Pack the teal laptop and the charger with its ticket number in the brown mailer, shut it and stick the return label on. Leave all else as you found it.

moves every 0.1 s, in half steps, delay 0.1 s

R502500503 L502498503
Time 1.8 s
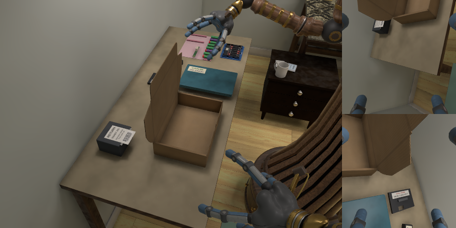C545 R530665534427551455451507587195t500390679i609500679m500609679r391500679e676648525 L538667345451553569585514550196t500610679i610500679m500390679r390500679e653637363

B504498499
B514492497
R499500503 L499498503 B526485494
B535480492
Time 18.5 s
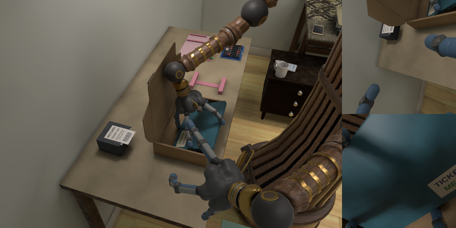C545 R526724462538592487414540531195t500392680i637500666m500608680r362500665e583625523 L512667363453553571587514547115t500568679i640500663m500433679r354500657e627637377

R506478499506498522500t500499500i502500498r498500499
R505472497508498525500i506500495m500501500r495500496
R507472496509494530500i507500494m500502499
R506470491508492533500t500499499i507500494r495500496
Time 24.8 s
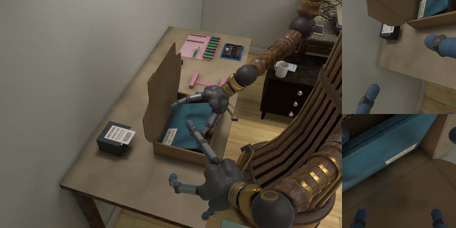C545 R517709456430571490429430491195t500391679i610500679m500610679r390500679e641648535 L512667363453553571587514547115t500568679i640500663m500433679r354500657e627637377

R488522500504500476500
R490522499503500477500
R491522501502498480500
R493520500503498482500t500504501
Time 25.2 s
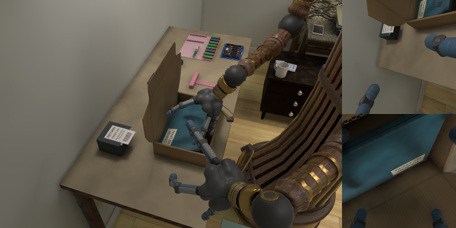C545 R515716455443582492419442490195t500391679i610500679m500610679r390500679e629646534 L512667363453553571587514547115t500568679i640500663m500433679r354500657e627637377

R494518501503498482500t500504502
R495518503502500485500
R493518504501500486500
R496516505503498486500t500506502
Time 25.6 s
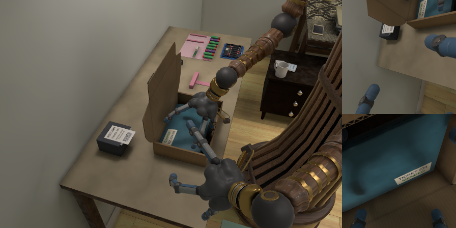C545 R514721454453588493413452489195t500389678i610500679m500610679r390500679e621644533 L512667363453553571587514547115t500568679i640500663m500433679r354500657e627637377

R496514505503498486500
R498512501501498486500t500507502
R498510501501498486500
R501512502503500486500t500506502
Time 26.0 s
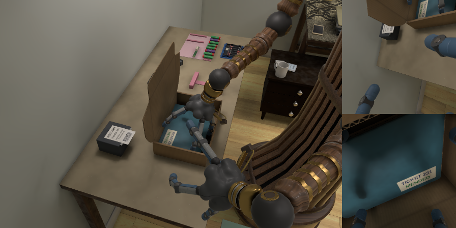C545 R513725455461592494409461488195t500390679i610500679m500610679r390500679e614642531 L512667363453553571587514547115t500568679i640500663m500433679r354500657e627637377

R502510499503500489500
R503510498503498489500t500504501
R503510501502500487500
R502508499500500488500t500501500
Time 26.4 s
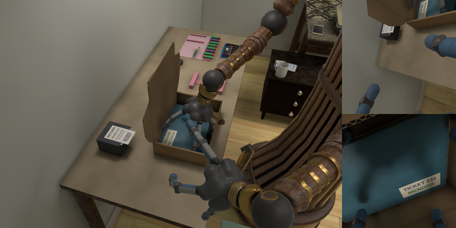C545 R513728454470595496406470487195t500394680i610500679m500610679r390500679e608640529 L512667363453553571587514547115t500568679i640500663m500433679r354500657e627637377

R505508497500500488500t500499500
R510510496502500487500t500498499
R510506494502500487500t500496499
R518504491501500490500
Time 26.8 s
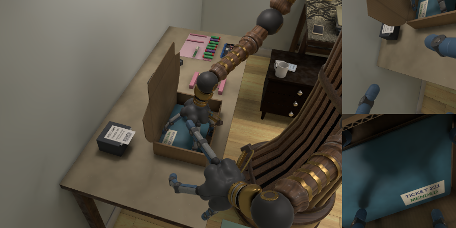C545 R514730453479598497403478487195t500394680i610500679m500610679r390500679e602637527 L512667363453553571587514547115t500568679i640500663m500433679r354500657e627637377

R528504488500500493500t500494498
R536502485500500493500t500493497
R542502484t500490496
R544500485t500489496
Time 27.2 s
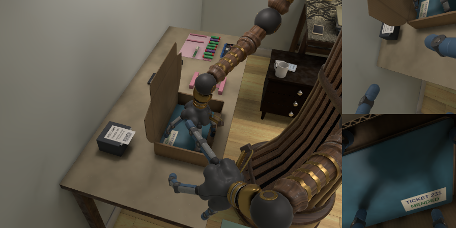C545 R517731451485599498402484485193t500397681i610500679m500610679r390500679e600636525 L511667363453553571587514547115t500568679i640500663m500433679r354500657e627637377

R543500486t500487495
R533500489t500486495
R521496496t500485494
R509490504500504500500t500486494
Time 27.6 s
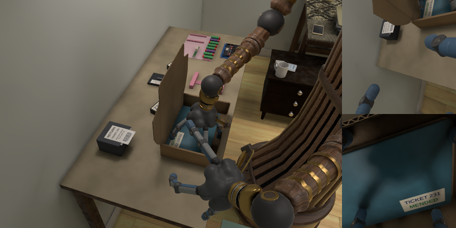C545 R523731449485599498402485485195t500395680i610500679m500610679r390500679e604638525 L512667363453553571587514547115t500568679i640500663m500433679r354500657e627637377

R499478510499504503500t500486494
R494462513499502505500
R495446515498502508500
R502432515497502511500t500496499
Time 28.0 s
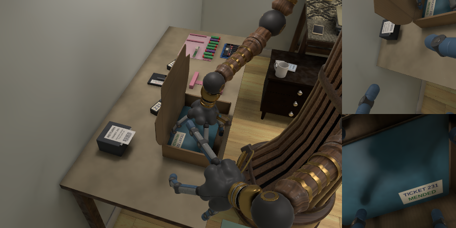C545 R522727450482598497403482485195t500384676i610500679m500610679r390500679e606639527 L512667363453552571587514547115t500568679i640500663m500433679r354500657e627637377

R507428515498502515500t500500501
R510432513498502515500t500506503e532514518
R511444510500500512500t500509503
R507458507501500509500t500508503
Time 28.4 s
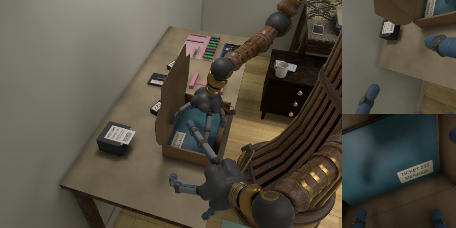C545 R523712452472596495405472487195t500382676i610500679m500610679r390500679e615643531 L512667363453552571587514547115t500568679i640500663m500433679r354500657e627637377

R505476504500500507500
R502490503
hold
hold
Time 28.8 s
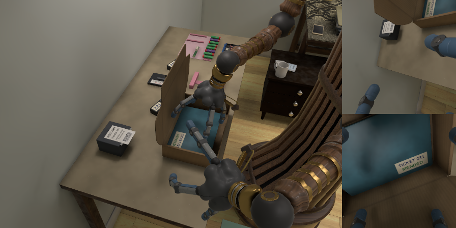C545 R523706453467594495407467487195t500390679i610500679m500610679r390500679e619644533 L512667363453553571587514547115t500568679i640500663m500433679r354500657e627637377

hold
R507496512499504498500t500506500i494500500m500494500r506500500 Lt500494500m500505500
R511494526495508496500t500511500i488500500m500488500r511500500 Lt500489500m500511500
R518492545490512495500t500511500i488500500m500488500r511500500 Lt500488500m500512500
R525488560484518493500t500508500i489500500m500489500r511500500 Lt500488500m500512500
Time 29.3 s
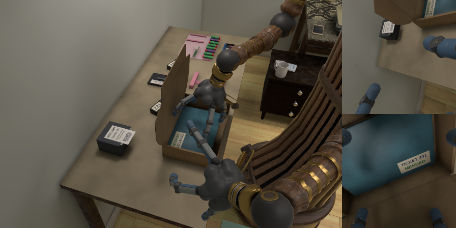C545 R524706456469595495406468490187t500396679i603500679m500603679r397500679e621645533 L512667363453553571587514547105t500562679i640500663m500437679r354500657e627637377

R533486576483524492500t500506500i488500500m500488500r511500500 Lt500488500m500512500
R537484587480526491500t500505500i488500500m500488500r511500500 Lt500488500m500512500
R538484592479528489500t500506500i488500500m500488500r511500500 Lt500488500m500512500
R536484593478528488500t500507500i488500500m500488500r511500500 Lt500488500m500512500
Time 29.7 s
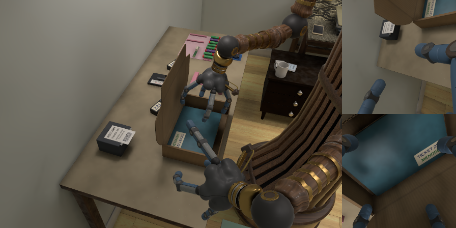C545 R531703471473595486404474510162t500407679i588500679m500588679r411500679e638648536 L512667363453552571587514547075t500547679i640500663m500452679r354500657e627637377

R536484593478528488500t500508500i488500500m500488500r511500500 Lt500488500m500512500
R534486594481528488500t500509500i488500500m500488500r511500500 Lt500488500m500512500
R528490595481528488500t500509500i488500500m500488500r511500500 Lt500495500m500507500
R522492597478528488500t500509500i488500500m500488500r511500500 Lt500496500m500505500
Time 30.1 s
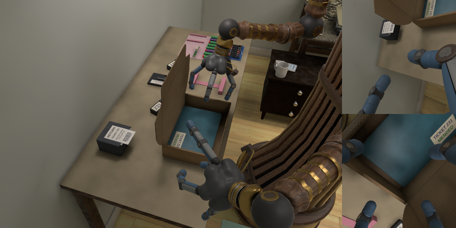C545 R539700491477594476407486533138t500416679i574500679m500574679r424500679e654648536 L512667363453552571587514547046t500531679i640500663m500466679r354500657e627637377

R511496599478528488500t500509500i489500500m500489500r512500500 Lt500497499i506500495m500504499r501500501
R505500600481528488500t500509500i495500500m500495500r511500500 Lt500491496i503500497m500511495r505500504
R502502599481528488500t500510500i496500500m500496500r505500500 Lt500498499i505500495m500502499r501500500
R500502599478528488500t500511500r504500500 Lt500496498i501500499m500507497r503500503
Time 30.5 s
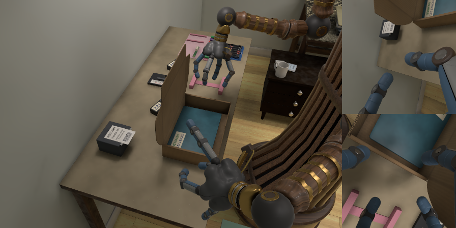C545 R541699512479591465416501554114t500428679i561500679m500561679r437500679e659648535 L512667363453552571587514547032t500525678i643500660m500474678r355500658e627637377

R493502596479528489500t500502499i495500499m500495499r505500499 Lt500504502i503500497m500496503r497500498
R484506589479528489500t500511498i481500496m500481496r519500496 Lt500500501i501500500m500501500r499500500
R464506576479526489500t500505500i500501500m500499500r500500499 Lt500504502i501500499m500496502r499500498
R444508565482524490500t500510499i492500499m500492499r508500499 Lr499500499
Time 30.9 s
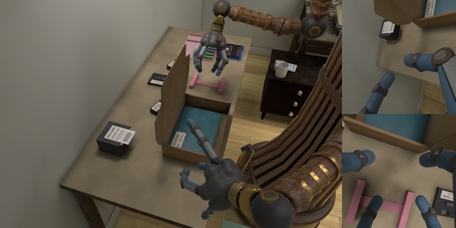C545 R539699532478587455430518569098t500437679i554500678m500554678r446500678e655648537 L512667363453553571587514547030t500525678i645500658m500475678r355500658e627637377

R423512554484524489500t500499501i510500502m500510502r491500502
R411514543482524490500m500507501
R407512536483524492500
R406514527487522494500t500499500i503500500
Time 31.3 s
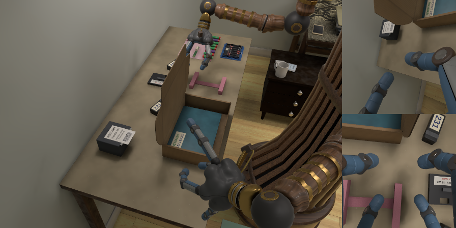C545 R523702543477581447445534576094t500442679i556500679m500556679r445500679e638648546 L512667363453553571587514547034t500527679i646500658m500473678r354500657e627637377

R416518505488518496500
R426522479491514496500r499500500
R437526452
R447528429498504501500
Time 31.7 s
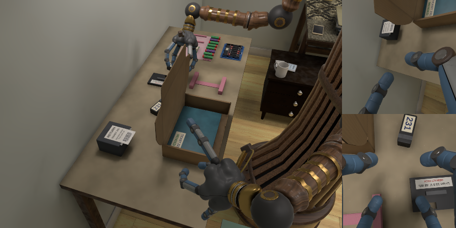C545 R504706544473577442458545579098t500441679i559500679m500559679r442500679e622645553 L512667363453553571587514547034t500527679i646500658m500473678r354500657e627637377

R454532413
R455534408
R457534407e458486493
R456532409e454484493
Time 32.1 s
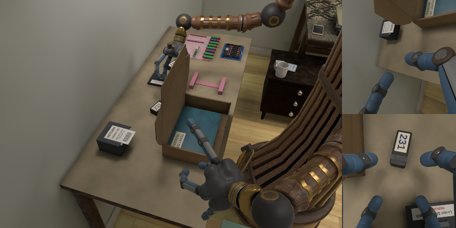C545 R492713527473576441460546579098t500441679i559500679m500559679r441500679e613642552 L512667363453553571587514547034t500527679i646500658m500473678r354500657e627637377

R463530420
R470526432501500502500
R479516450
R489508467
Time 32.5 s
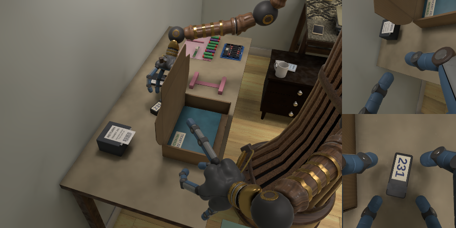C545 R483720510473577442460546579098t500441679i559500679m500559679r441500679e604639550 L512667363453553571587514547034t500527679i646500658m500473678r354500657e627637377

R500504484
hold
R503498501
hold
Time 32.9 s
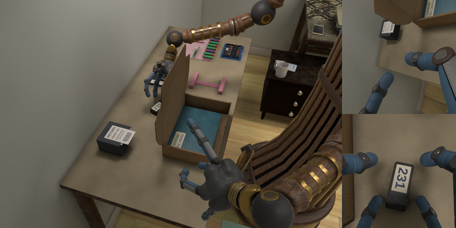C545 R481721505472577442460545579098t500441679i559500679m500559679r441500679e601638549 L512667363453553571587514547034t500527679i646500658m500473678r354500657e627637377

hold
R501504497
R499510494
R496520490
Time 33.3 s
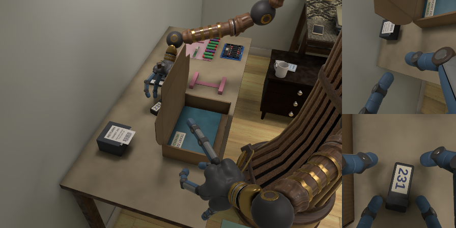C545 R481722504472577442459545579098t500441679i559500679m500559679r441500679e601638549 L512667363453553571587514547034t500527679i646500658m500473678r354500657e627637377

R494528487
R495530484
R495528484
R496522490
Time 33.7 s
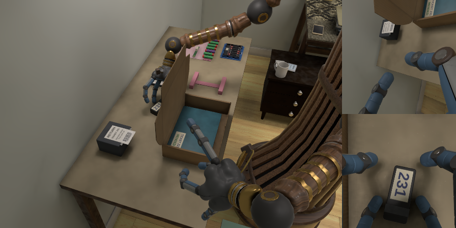C545 R479728501472577442459545579098t500441679i559500679m500559679r441500679e596635548 L512667363453553571587514547034t500527679i646500658m500473678r354500657e627637377

R500514493
hold
R503500501
hold
hold
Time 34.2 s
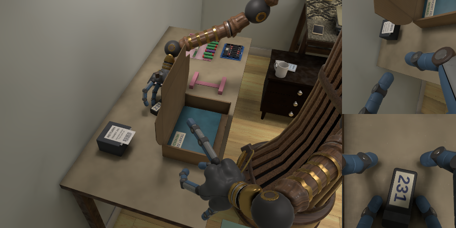C545 R479731500472577442459545579098t500441679i559500679m500558679r442500679e593634547 L512667363453553571587514547034t500527679i646500658m500473678r354500657e627637377

Rt500506500i495500500m499495500r505500500
R503498501t500511500i489500500m499489500r511500500 L502496503
Rt500512500i488500500m500488500r512500500
Rt500512500i488500500m500488500r512500500
Rt500512500i488500500m500488500r512500500
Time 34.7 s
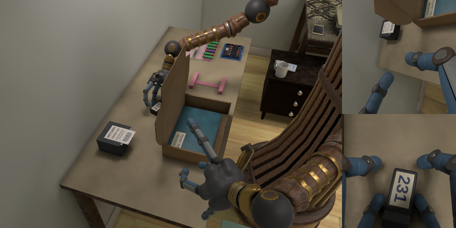C545 R479731499472577442459545579079t500451679i550500679m500550679r451500679e593634547 L512667363453553571587514547034t500527679i646500658m500473678r354500657e627637377

Rt500512500i488500500m500502500r512500500
Rt500501500i495500500m500498500r501501500
Rt500504497i493500496m499488495r510501495
Rt500512493i481500490m499472489r523501489
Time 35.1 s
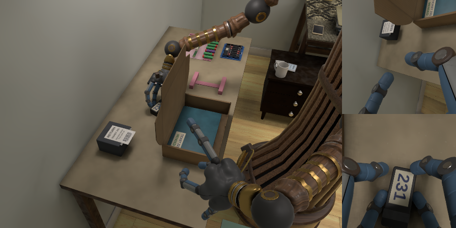C545 R479731499472577442459545579064t500463679i538500679m501547679r459499680e594634547 L512667363453553571587514547034t500527679i646500658m500473678r354500657e627637377

Rt500523488i469500482m499460480r536501480
R501492502t500520489i472500484m497462480r536504480
R502488503t500511494i485500492m492468483r530508483
R505476504t500505497i499501501m489470483
